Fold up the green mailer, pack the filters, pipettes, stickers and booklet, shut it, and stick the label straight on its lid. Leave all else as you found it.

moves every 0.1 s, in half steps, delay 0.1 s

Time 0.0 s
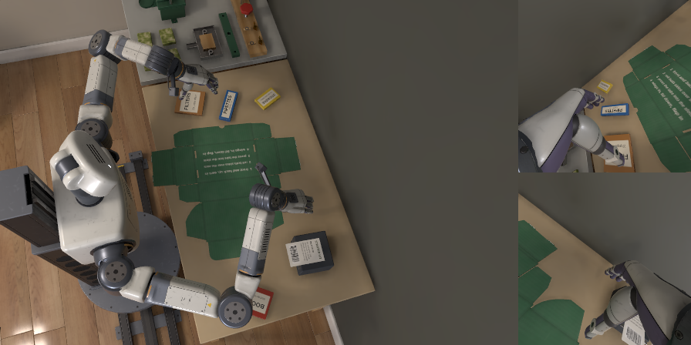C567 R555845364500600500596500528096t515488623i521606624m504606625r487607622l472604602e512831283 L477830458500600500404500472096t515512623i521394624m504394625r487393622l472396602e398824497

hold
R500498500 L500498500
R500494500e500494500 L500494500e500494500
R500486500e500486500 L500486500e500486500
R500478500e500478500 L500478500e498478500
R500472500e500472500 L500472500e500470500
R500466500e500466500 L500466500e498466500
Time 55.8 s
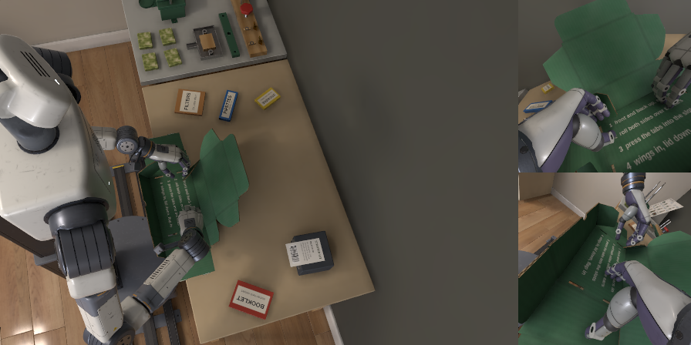C567 R471874351500600503478497598096t515488622i521606624m504607625r487607621l472604602e433808264 L461867399525593472404520480027t515475624i521433625m504432626r487431622l473429609e348802403

Li501498500
hold
hold
L504504502i500498500
hold
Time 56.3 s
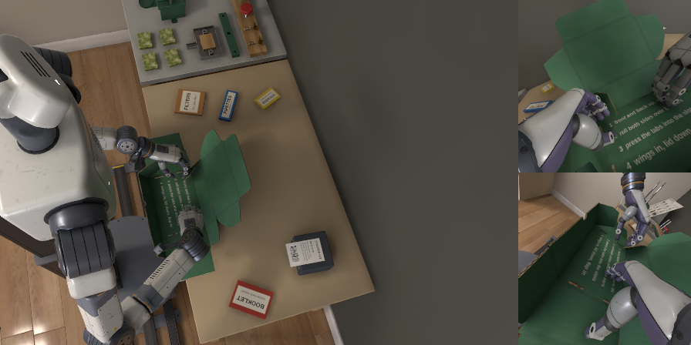C567 R471874351500600503478497598096t515488622i521606624m504607625r487607621l472604602e433808264 L461868399525593472404520480028t515475624i522432625m504432626r487431622l473429609e349802403

L502502500
Rm500487503
hold
Li500500501
Rm501487502
Rt499505501
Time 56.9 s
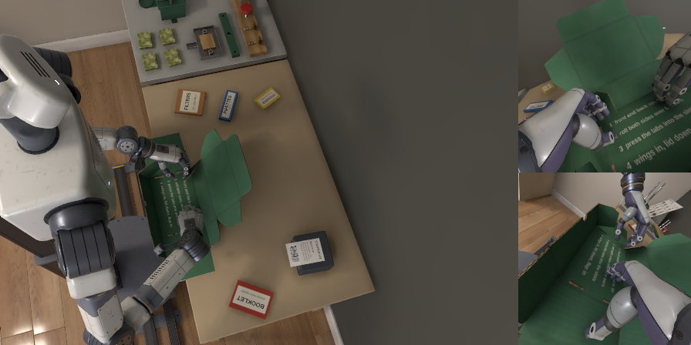C567 R471874351500600504478496598096t515488622i521606624m504606626r487607621l472604602e433808264 L461868399525593472404520480028t515475624i521431626m504432626r487431622l473429609e349802403

hold
hold
Li499500500
hold
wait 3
Rm501488501 Li501500499
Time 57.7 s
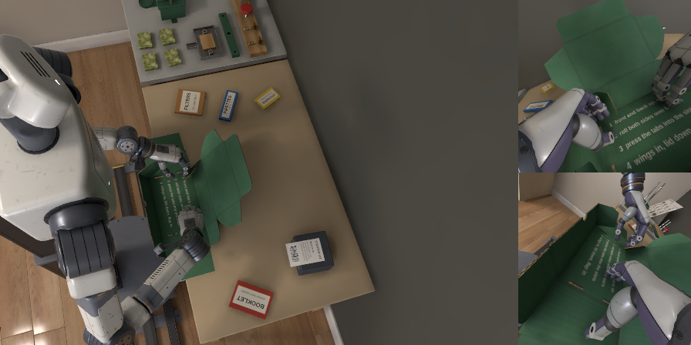C567 R471874352500600504478496598096t515488622i521606624m504606626r487607621l472604602e433808264 L461868399525593472404520480028t515475624i520432626m504432626r487431622l473429609e349802403

hold
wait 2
Rm501488502
Li500499501
hold
hold
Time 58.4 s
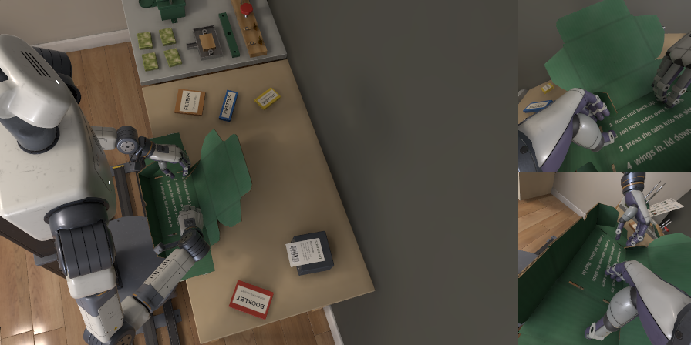C567 R471874352500600503478497598096t515488622i521606624m504606625r487607621l472604602e433808264 L461868400525593472404520480028t515475624i521432625m504432626r487431622l473429609e349802403

Rm501488503
hold
hold
Rt499505501 Li500499500
hold
hold
hold
hold
Rt500505501
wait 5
Li500498501
hold
hold
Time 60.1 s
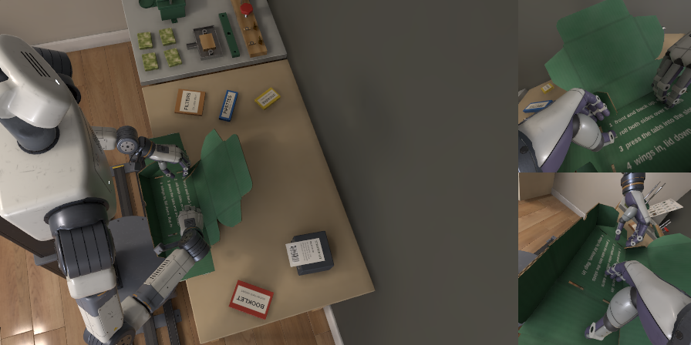C567 R471874351500600503478497598096t515488622i521606624m504606625r487607621l472604602e433808264 L461868399525593472404520480028t515475624i521432625m504432626r487431622l473429609e349802403

Li500499500
hold
hold
Li500500499
hold
hold
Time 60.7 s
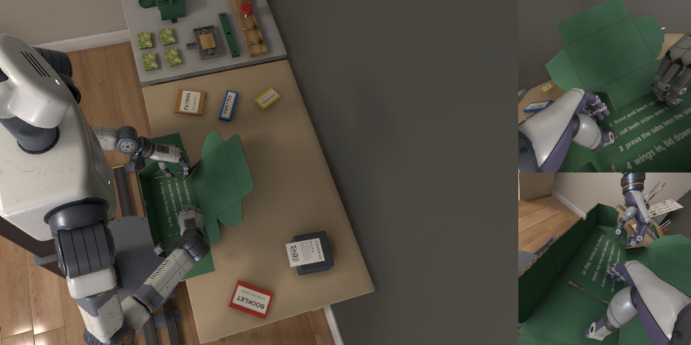C567 R471874351500600503478497598096t515488622i521606624m504606625r487607621l472604602e433808264 L461868399525593472404520480028t515475624i521431625m504432626r487431622l473429609e349802403

hold
hold
Li500500501
hold
Rm500488502
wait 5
Rt500505501
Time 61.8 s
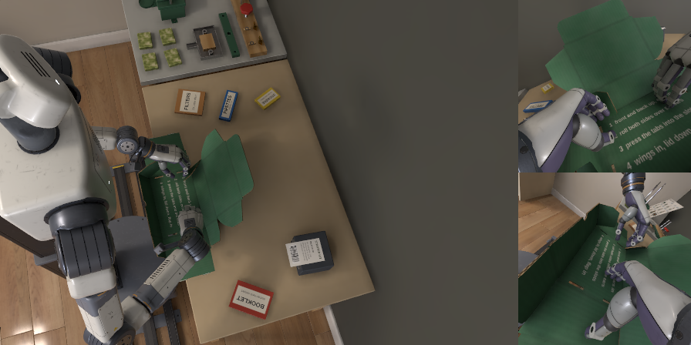C567 R471874351500600503478497597096t515488622i521606624m504606625r487607621l472604602e433808264 L461868399525593472404520480028t515475624i521432626m504432626r487431622l473429609e349802403

hold
Rm501489502
hold
hold
Li500500499
hold
Rt500505501
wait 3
Li501499501
Rt501505501
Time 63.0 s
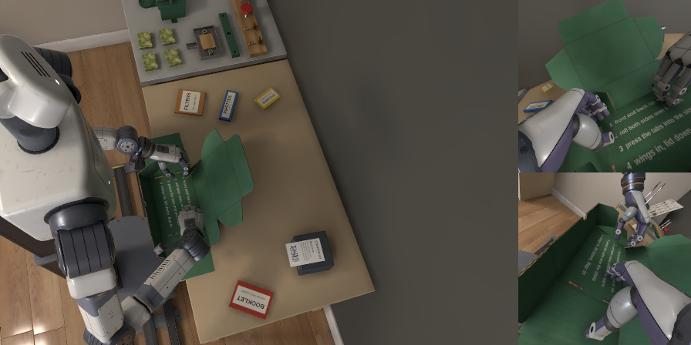C567 R471874351500600503478497598096t515488622i521606624m504606625r487607621l472604602e433808264 L461868399525593472404520480028t515475624i521432625m504432626r487431622l473429609e349802403

hold
hold
hold
Li499499500
hold
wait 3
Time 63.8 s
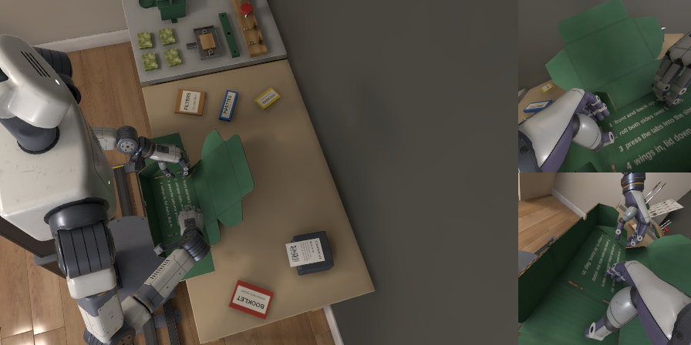C567 R471874351500600503478497597096t515488622i521606624m504606625r487607621l472604602e433808264 L461868399525593472404520480028t515475624i521432625m504432626r487431622l473429609e349802403

hold
hold
hold
Rt500505501
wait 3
Li501499501
L502500502t500502500i501497501m500498500r500498500l500498500
L487492528498508506500t500514500i501483500m500486500r500488500l500486500
L464482561494516512500t500522500i500474499m500478500r500479500l499479499
L443482578488516510500i500473497m500484500l500483498
L431488574484508499500i499489499m500491500
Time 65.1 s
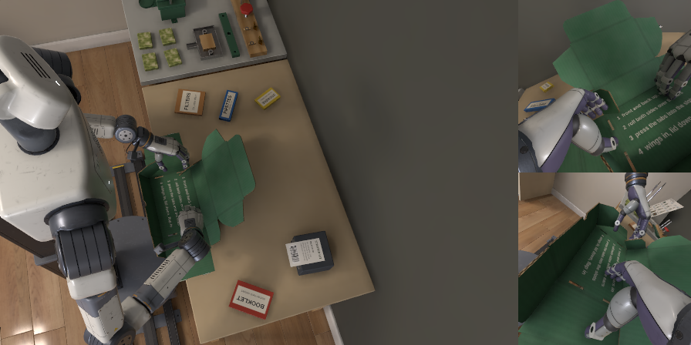C567 R471874351500600503478497597096t515488622i521606624m504607625r487607621l472604602e433808264 L456865407518593468402515487063t515491625i522411626m504415626r487415622l472411609e347800415

L434494560482502491500i499501500
L452498540486498491500i500506501r500499500
L465502533488498494500t499501500i500505501
L467504529490498496500
L462504541492496498500i500501500m500499499
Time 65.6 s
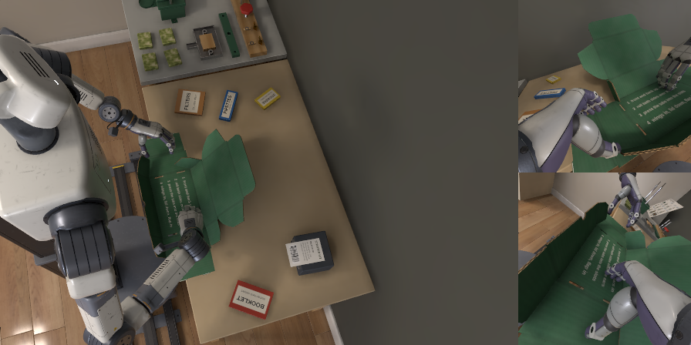C567 R471874351500600503478497598096t515488622i521606624m504607625r487607621l472604602e433808264 L442864419523587456403519486072t515497624i521409625m504410626r487409622l473411609e347778457

Rm500488502 L454504540486496495500
L436508550478498493500
L422512561470500495500t500499500
L416514567466502497500
L418524565464502499500
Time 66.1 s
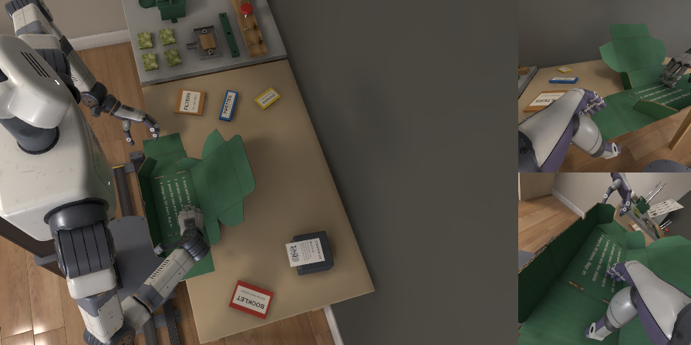C567 R471874351500600503478497597096t515488622i521606624m504606625r487607621l472604602e433808264 L426866433528577442404520480073t515497624i521410625m504409625r487409622l473411609e361763477

L424542555464502501500
L445564536466502503500
L478588509474500503500
Rt501505501 L509588478482498503500
Rm501489502 L528554447
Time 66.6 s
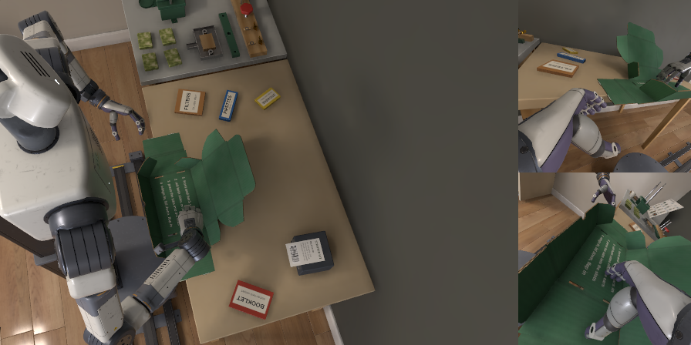C567 R471874352500600503478497597096t515488622i521606624m504606625r487607621l472604602e433808264 L412880441526558423404513477072t515497624i521410625m504409625r487409622l473411609e366776471

L532510437504498500500
L528468451516496495500
L523440471524494487500
L527426479527494479500
L531424475523494473500
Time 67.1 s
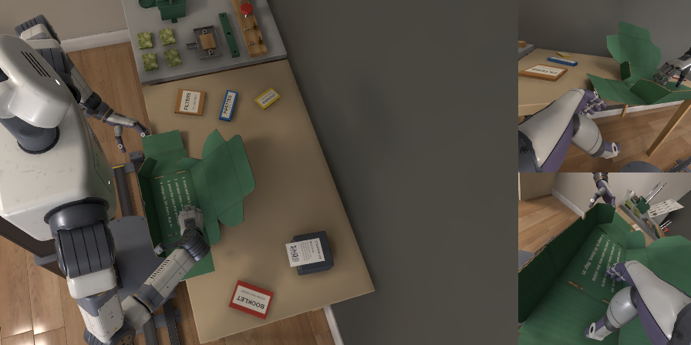C567 R471874351500600503478497597096t515488622i521606624m504606625r487607621l472604602e433808264 L419877430533563430405522475072t515497624i521410625m504409625r487409622l473411609e363778469

L533428471517492469500
L531436461517488471500
L524450453519478479500e467500479
L518462445518472487500
L514470442520468489500
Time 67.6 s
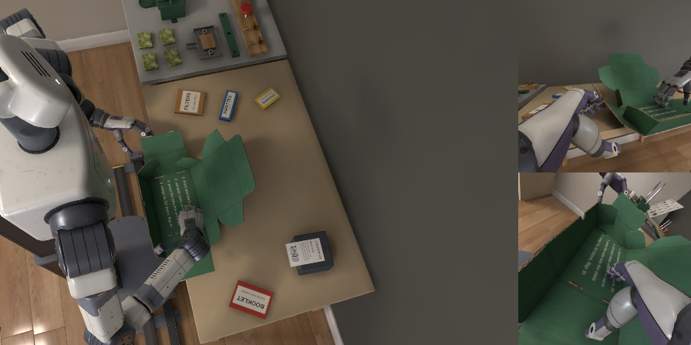C567 R472874352500600503478497597096t515488622i521606624m504606625r487607621l472604602e433808264 L427860421555564447417547470072t515497624i521410625m504409625r487409622l473411609e354772468

Rt500505501 L512474440520468491500
L510482442518468491500i501499500
L508488446518466493500
L508492448518466493500
L508494450516466493500
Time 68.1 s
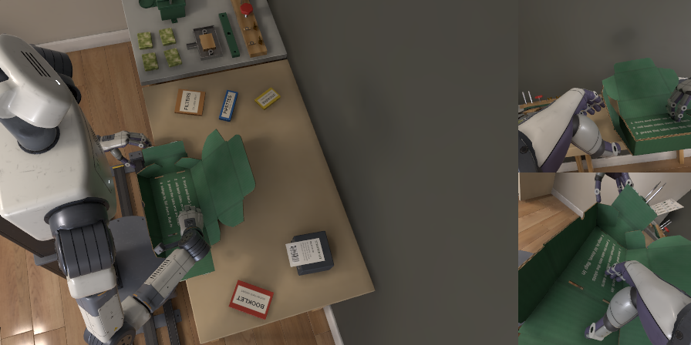C567 R471874351500600503478497597096t515488622i521606624m504606625r487607621l472604602e433808264 L430855407572566478432559456073t515497624i521408625m504409625r487409622l473411609e342779451

Rm500489503 L508496454516466491500
L515500465516468491500
L529502481516472493500i500502500
L538504491514484493500t502500500
L534504497512504496500t502500500
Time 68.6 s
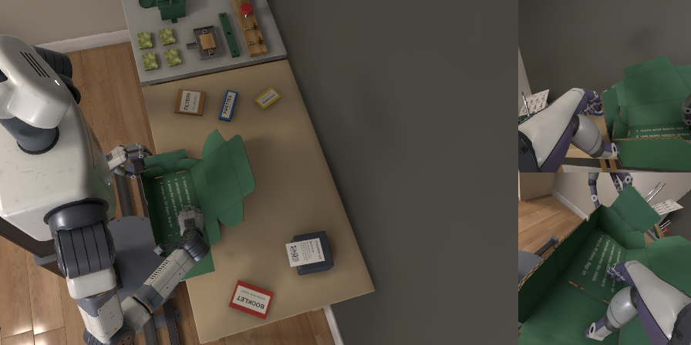C567 R471874351500600504478496597096t515488622i521606624m504606626r487607621l472604602e433808264 L434854400579561508451571449073t514497624i521410625m504409625r487409622l473411609e337789426

L524504499508524500500
L516502499506534504500i501501501e518492567
L514502497504538504500t502499500
L512502494504538506500
L512502494506538508500
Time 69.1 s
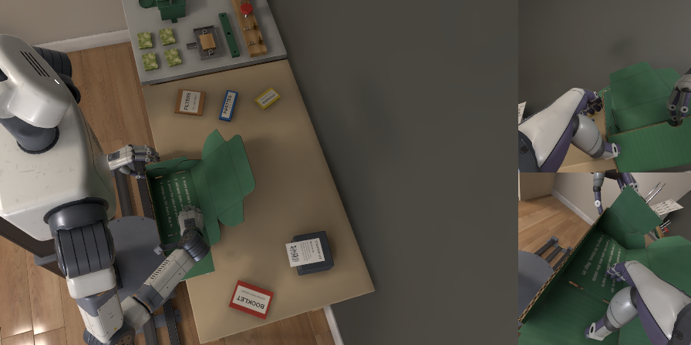C567 R471874351500600504478496597096t515488622i521606624m504606626r487607621l472604602e433808264 L438855398579561494441573466073t515498624i521410626m504409625r487409622l473411609e341790434

Rm501489501 L514502495503538514500
L516504493503536518500t501498500i501499499
L514506493503534520500
L514506491503532522500t500498501
L516504491503532524500
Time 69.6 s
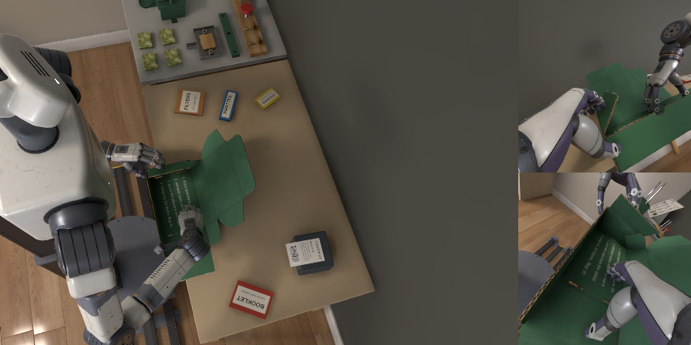C567 R471874351500600503478497598096t515488622i521606624m504606625r487607621l472604602e433808264 L440856396564572473424564491073t516497624i521410625m504409625r487409622l473411609e346785450

L514504493503528520500
L508504496502516510500t499497500i501501501
Rt501505501 L504502498500506504500t499499500i500503501r500501500l499498499
Rm500489503 Lt499496500i500505500m500502500r500506500l499503500
Lt499492500i500507500m500503500l499503500
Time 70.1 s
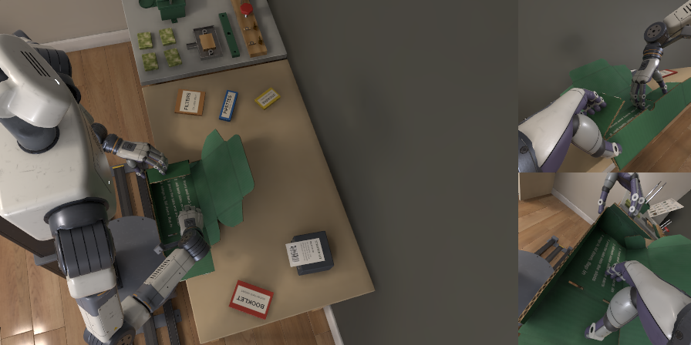C567 R471874351500600503478497598096t515488622i521606624m504606625r487607621l472604602e433808264 L441856395551579465417556504074t516498625i521409625m504409625r487410622l473412609e350782457

Lt499490500i500508500l499501499
Lt499491500m500502500r500503500l499499499
Lt499494500m500502500r500503500l499499498
Lt499497500r500503500l499499498
Lt499498500i500504500
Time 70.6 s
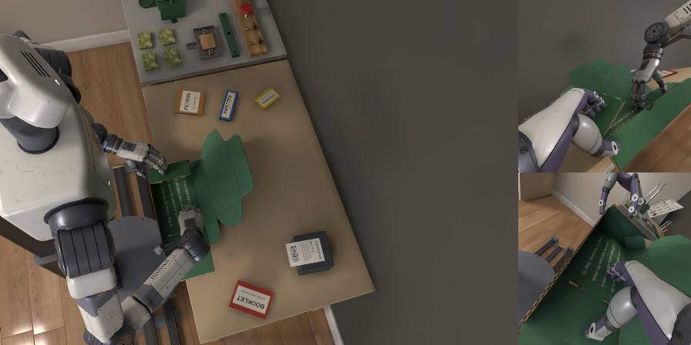C567 R471874351500600503478497597096t515488622i521606624m504606625r487607621l472604602e433808264 L441856395551578465417556504067t516494624i521412625m504412625r487417622l473417611e350782457

Rm501489502 Lt499499500
Lt499500500
hold
Li500503500
hold
R495506478496502502500t500507502i500498501m500486502r500498500l500499500 Lt499500500
R492478450498504502500
R499464422502508500500t501504501
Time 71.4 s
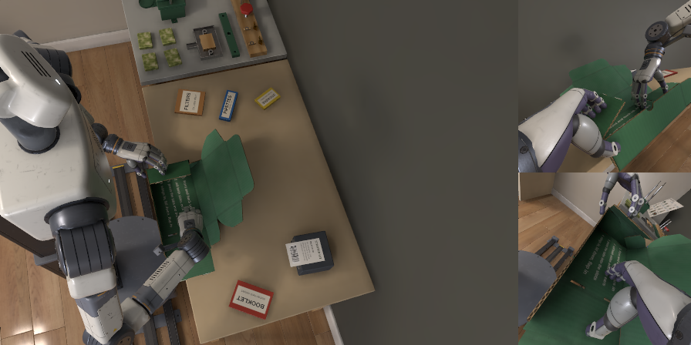C567 R471873349500600503479497598095t515492623i521605624m504600626r487606622l472603603e433807263 L442856395551578465417556504068t516496624i521412625m504413625r487418622l472417609e350782457

R519466405506514500500t500498500m500503499l501499501e481448421
R532482397508518502500t500496500m500509498 L500504498
R538488395510520502500t500496500m500510498l500499501
R540488397508522502500t500498500l500501500
R544490402508524504500e488452452
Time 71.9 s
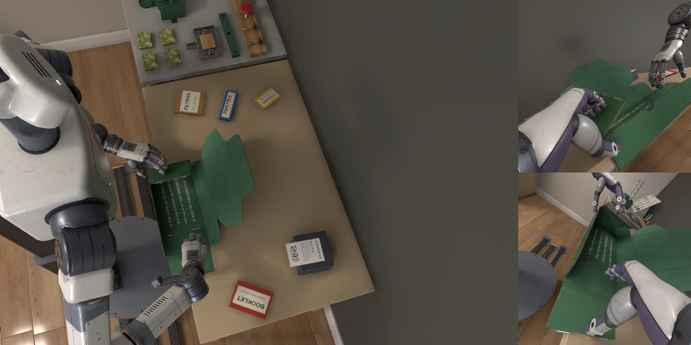C567 R477866324499600510493490599096t515490624i521604625m504603625r487605622l472602604e428794243 L442856395551578465417556504068t515496624i521412625m504413625r487418622l472417609e350782457

R551494426504526512500
R559500468497528524500
R566506502493528534500
R565510518491528538500
R563510520491528538500
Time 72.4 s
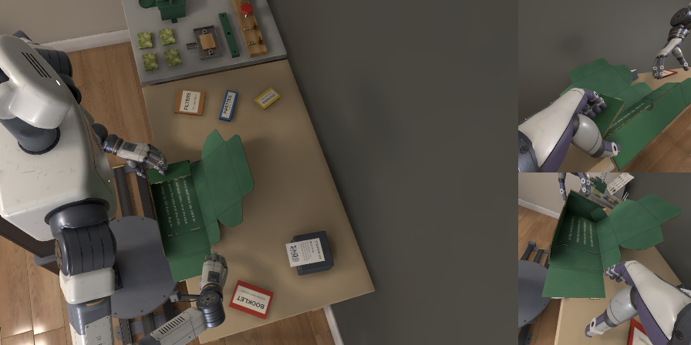C567 R490866313483598511519492598096t515490624i521604625m504604625r487605622l473602604e433790239 L442856395551579465417556504068t515496624i521413625m504413625r487418622l472417609e350782457

R561508522491528536500
R547508530497522536500
R522510545507510534500
R500512560517502531500
R486512568519496525500
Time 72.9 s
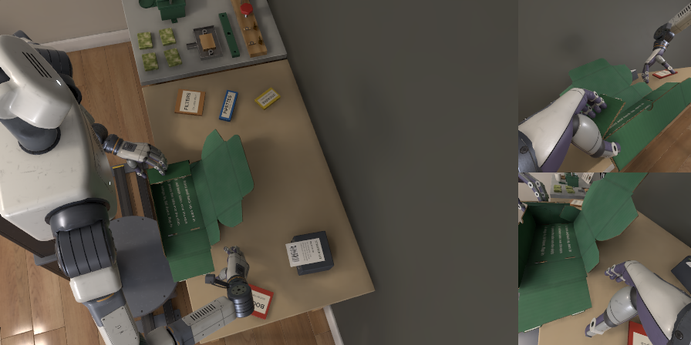C567 R500868321454588516536502593096t515490624i521604625m504604625r487605622l473602604e449799250 L442856395551579465417556504068t515496624i521413625m504413625r487418622l472417609e350782457

R477510573519494515500
R473510577520494503500
R476512567522496495500
R480512547528496491500
R483510525528494489500
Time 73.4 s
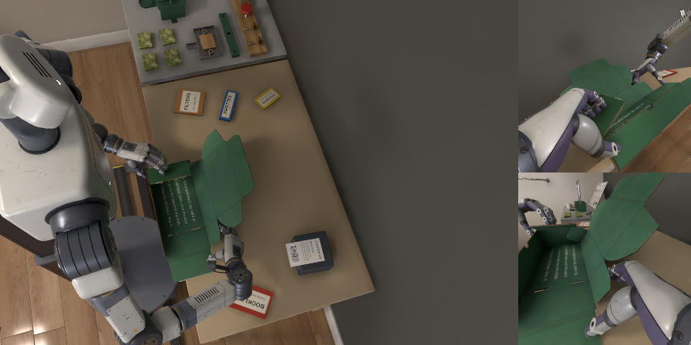C567 R495870340448580529532487594096t515490624i521604625m504604625r487605622l473602604e451806263 L442856395551579465417556504068t515496624i521413625m504413625r487418622l472417609e350782457

R486504511526490487500
R484500505523484485500
R482500501519482483500t497504501i501500500
R480500501517478481500t495504501
R478502499517472483500t493504501
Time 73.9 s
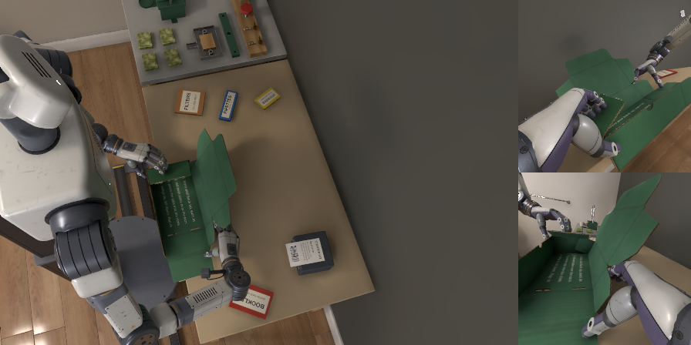C567 R492869343454580539517465592096t520488623i520603625m504604625r487605622l473602604e448808267 L442856395551579465417556504068t515496624i521413625m504413625r487418622l472417609e350782457

R482504499515476487500t492503500
R490506500508486492500t490503500i501502499
R494508500t489503500
Rt488504500
Rt487504500i502501500
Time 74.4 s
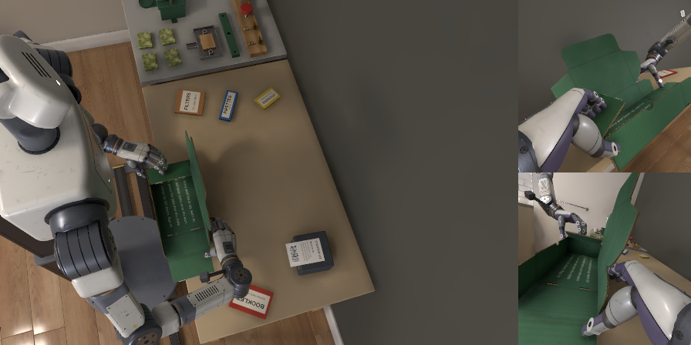C567 R489868343455581537502460592096t521489623i520604624m504604625r487605622l473602604e450808267 L442857395551579465417556504068t515496624i521413625m504413625r487418622l472417609e350782457

R498510500t486504500i502500500
Rt485504500i502499500
Ri502498500
Rt484505499i502497501 L502502500
Rt484505499i501496501 L504506500504494508500
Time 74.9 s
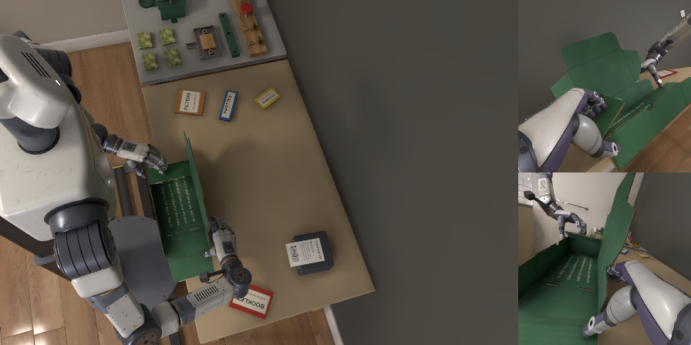C567 R489868343455581537502460592096t519489624i521603624m504604625r487605622l473602604e450808267 L441857395551579465417556504068t515496624i521413625m504413625r487418622l472417609e350782457

Rt483505499i501494502 L508512500507488516500
Ri500493502 L508514500507486518500
Ri500493502 L506514502509488518500
Rt484505499i500493502 L502512506514500513500m500501500e468504449
Ri500493501 L496510508518516507500
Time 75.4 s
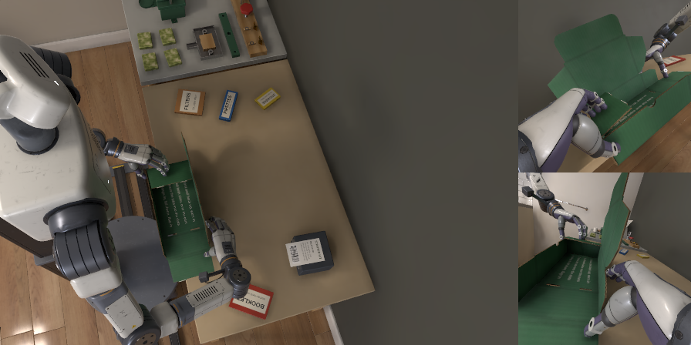C567 R489868343455581537502460592096t517489623i521598626m504604625r487605622l473602604e450808267 L442858395544586475411546500068t515496624i521415625m504411625r488416621l472417609e341784444

Ri501493501 L494510510520524503500
Ri501494501 L492508508518526501500
Rt485505499 L490506506520526501500
Rt486505499 L492504504520526501500i500496500m500500501r500493500l500497500
Rt487505499 L496504502514532501500t500501500i500495501r500491500l500492499
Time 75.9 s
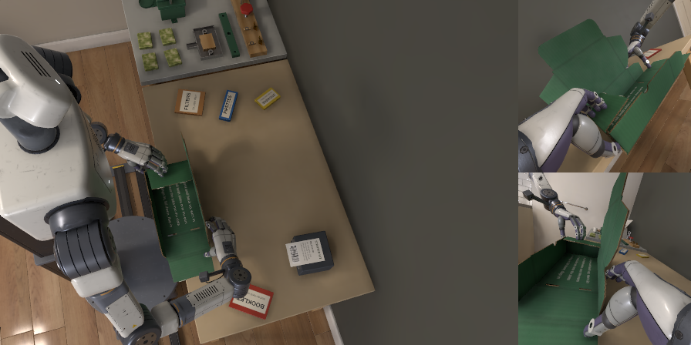C567 R489868343455581537503460592095t517489623i521594627m504604625r487605622l473602604e450808267 L440859397540590482414544526069t515496624i521413625m504410625r487417622l472416609e341782447

Rt488506500 L502504504506536498500
Rt489506500 L508504510502538498500i501498500r500498500
L508506510500540498500
Rt489506500 L506504508498540498500i500501500e609470584
Ri500498500 L506504506498540500500m500502500e598474562
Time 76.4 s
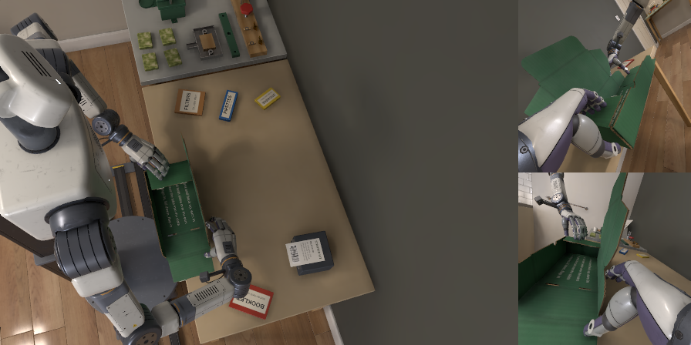C567 R489868343455581537502460592094t518490623i521593627m504604625r487605622l473602604e450808267 L440860398536590474429544554073t515497624i521409625m504409626r487409622l472409608e361777469

Rt490505500 L510504504496540500500
Ri500499500 L516506501494540498500e597484536
L518506499494540498500e595488525
Rt493502499 L518508497494540498500
L520506497492538498500
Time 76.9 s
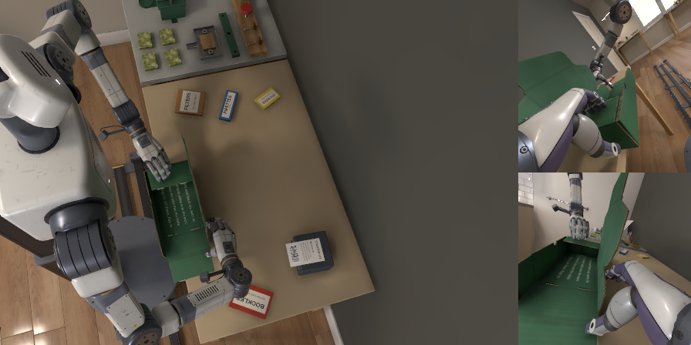C567 R490868343455581537502460592090t516493623i521593627m504604625r487605622l473602604e450808267 L443861397527587459453549574072t515497624i521410626m504410625r487409622l473409608e385771480

L524508497492540498500
Rt494502500 L532510501492540498500
L538510505492536498500
L528506505494522500500
Rt494502500 L512502500498508500500
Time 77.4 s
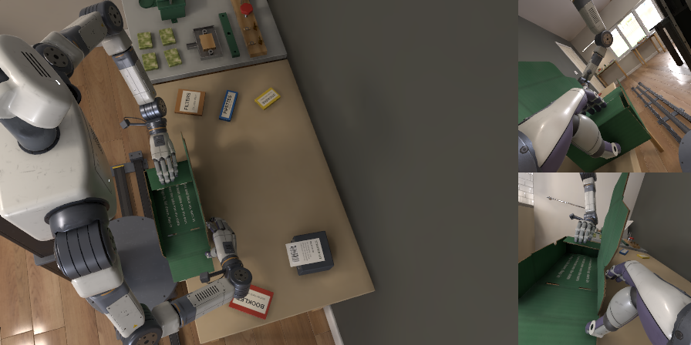C567 R490868343455581537501460591091t516493623i521593627m504604625r487605622l473602604e450808267 L449862397513583446481556581072t515497624i521409626m504410625r487409622l473409608e409771480

Rt494502500
hold
Li500501499m501500500
hold
Rt494502500
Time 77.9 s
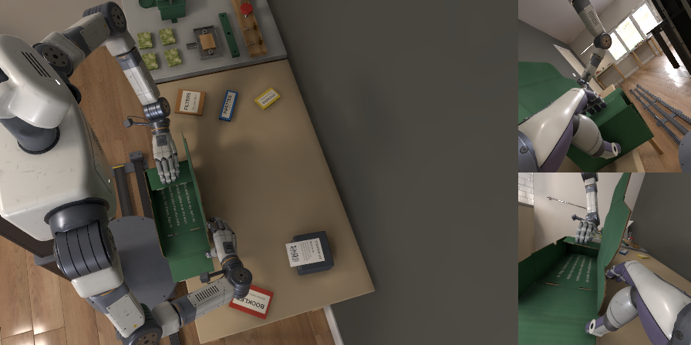C567 R490868343455581537501460591090t517494623i520593627m504604625r487605622l473602604e450808267 L450862397513583445482556581072t515497624i521410625m504410625r487409622l473409608e411771479

hold
Li500500501m499500500
hold
Rt494501500
L500502500t500495500i500499500r500504500l500509501
L502506500504500502500
L502508500508500502500t500495500r500504500l500507501
L502508500512500502500t500499500
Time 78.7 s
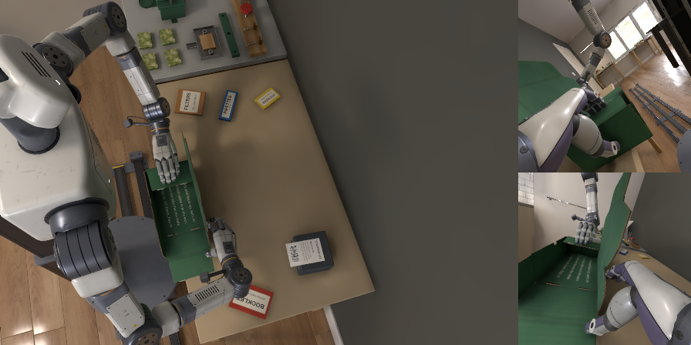C567 R490868343455581537501460591090t516493624i520593627m504604625r487605622l473602604e450808267 L450863397512584447481554582069t515493624i521409626m504409625r487412622l473417609e411771479

L500510500514500503500t500494500i500504500m500503500r500502500l500495500
L500510500514500505500t500493500l500495500
Ri501499500 L502510500516500505500i500505500m500503500r500502500l500497500
L502510498518500505500t500495500i500505500m500504500r500503500l500502500
L502510498518500505500t500495500i500506500m500505500r500504500l500503500
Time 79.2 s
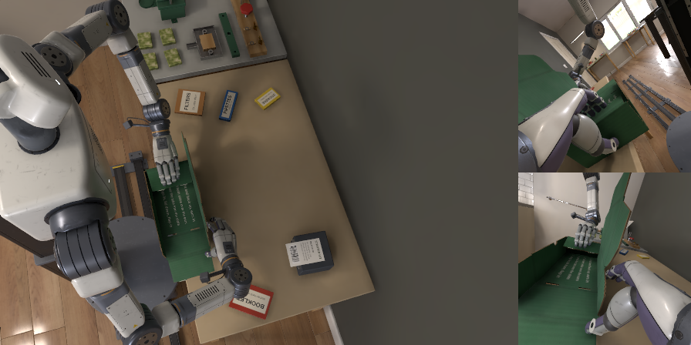C567 R490868343455581537501460591090t517493624i521593627m504604625r487605622l473602604e450808267 L450865398510590458480543588061t515488624i521411625m504412625r487415622l473413609e414769480

L502510498518500505500t500495500r500504500l500503500
L502510500518500505500t501495500i500505500m500504500r500503500l500503500
L502510500518500505500t500495499i500505500m500504500r500503500l500503500
L500510502516500505500t500495499m500504500r500503500l500503500
Rt493501499 L500508502514500503500t500495499i500505500m500504500r500504500l500503500
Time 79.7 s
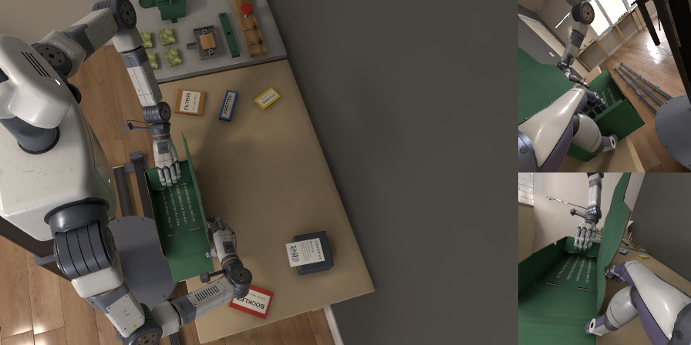C567 R490868343455581537501460591090t517493624i521593627m504604625r487605622l473602604e450808267 L450868398506596473479528594050t515482624i521417625m504418625r487420622l473419609e419766480

Ri501498501 L502508502512500502500l500503500
Rt493502500 L502508502512500502500t500496500i500505500m500503500r500503500l500503500
Rt494503500 L500508504512500504500t500496500m500503500r500503500l500503500
L500508506510500504500i500504500m500503500
L500508508510500502500t500497500i500504500m500504500r500503500l500502500
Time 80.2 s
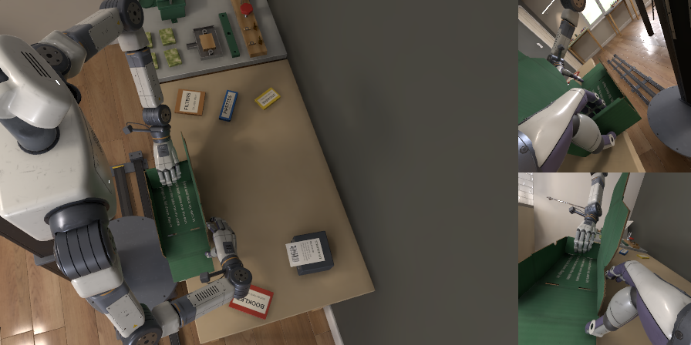C567 R490868343455581537502459591090t516493623i521593627m504604625r487605622l473602604e450808267 L449869399504599483478517596040t515477624i521422625m504422625r488425622l473423609e425763479

Rt494502500i500499500 L500508510510500502500t500496500r500503500l500502500
Ri501500500 L500506510508500502500i500504500r500503500l500503500
Ri500501500 L500504510508500502500t500495499i500505499m500503499r500503500l500503500
Lt500495499i500505499m500504499l500503500
Ri500501500 L500502504t501494499i500506500r500502499
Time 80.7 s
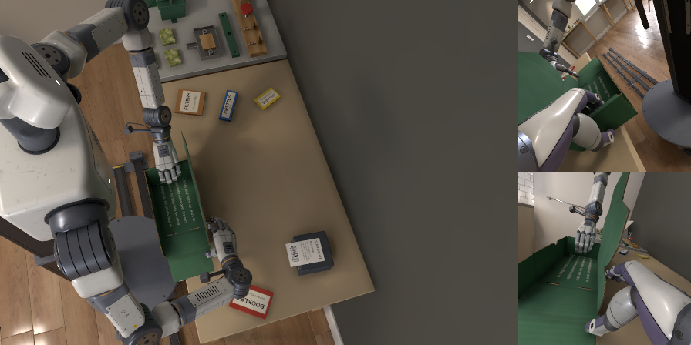C567 R490868343455581537501459591090t517495624i521594627m504604625r487605622l473602604e450808267 L449870401502600491478509597031t515472623i521426625m504426625r488428622l473427609e429761478

Ri501501499 Lt501494499i500505500m500503500r500502499l500502500
R500500500500500500500i501502499 L502500500t500494499i500506499m500504500l500502500
Lt500493499i500507499m500504500l500503500
Lt500492498i500507499m500504500r500501500
R500502500t498500500 Lt501490497i499508498m500504499l500503500
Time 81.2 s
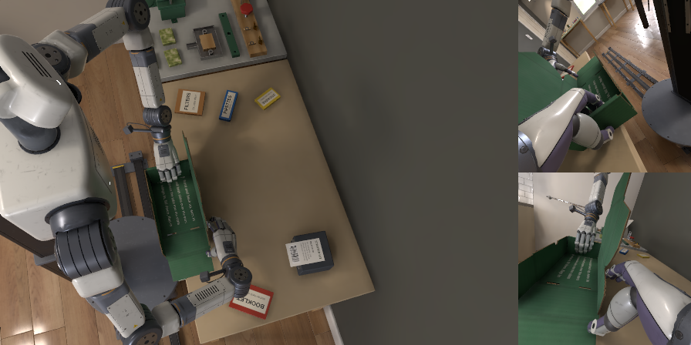C567 R490868343455582536502460592090t513495623i521596626m504604625r487605622l473602604e450808267 L449870402502600491478509597023t516467623i521430625m504430625r488430621l473431609e430761478

Ri500500501 Lt501488496i499509498m500505499
Rt499500500i500499500 Lt501487496m500505499r500501500
Ri500498500 Lt501486495i500509498m500505499
Ri500499500 Lt501484495i500510498r500501500l500501500
Rt500499500 Lt501483494m500505498r500501500
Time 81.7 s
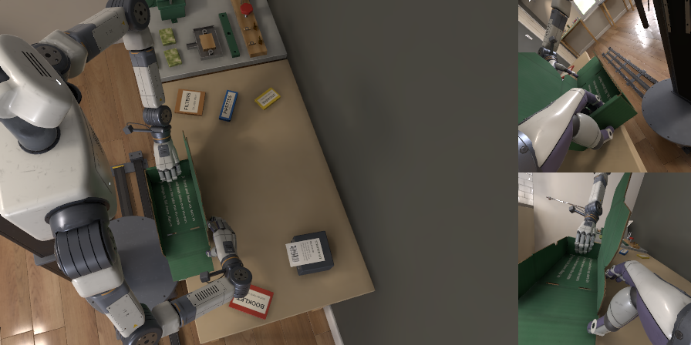C567 R490868343455581537502460591090t514495623i521596626m504604625r487605622l473602604e450808267 L449870402502600491478509597021t516467623i521431625m504431625r488432621l473433609e430761478

L500500500t502482493i500511497m500506498r500502500
R498508498504500500500t501500500i500498500 L498500502502500500500t502480493i499512497l500501500
R496512498506500500500t501499500i500499500 L496500504504500500500
R494514498i500504499 L496498508t502479492i499513497m501507498r500502500
Rt500499500i500508499 L498498508t502478491i500514496m501508498l500501500
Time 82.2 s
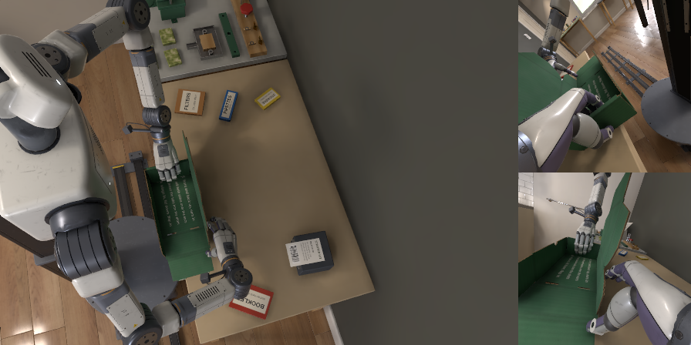C567 R490868343455581538501458591089t516496624i521595627m504604625r487605622l473602604e450808268 L449870402502600493478508597019t515466623i521431625m504432625r487433621l473434609e430760478

Ri500508498 L498500510t502478491i500515496m500509498r500503499
L498500508t503477490i500516495m500509497r500504499
Rt497497499 Lt503476490m500509497
Ri500501500 Lt503475489i499516495m501509497l499501500
Rt496496499
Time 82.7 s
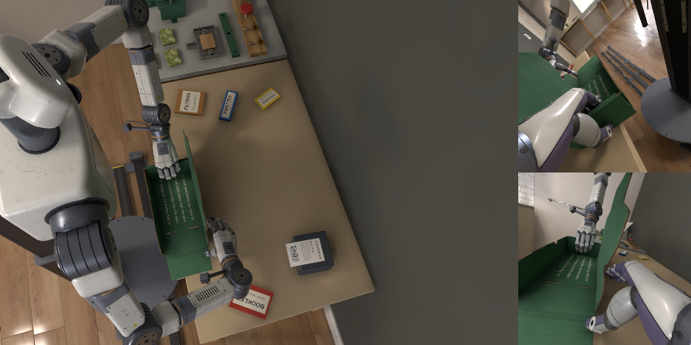C567 R490868343455581538501458591091t518498624i521603625m504604625r487605622l473602604e450808268 L448870404502600493478508597014t515463622i521434624m504434624r487435621l473435609e429759479

Rt495496499 Lt503474488i499516495m500509497r500503499l500502500
hold
Lt504474488
Lt504474487i500514496m500507498l500502500
Rt495497499 L504498496
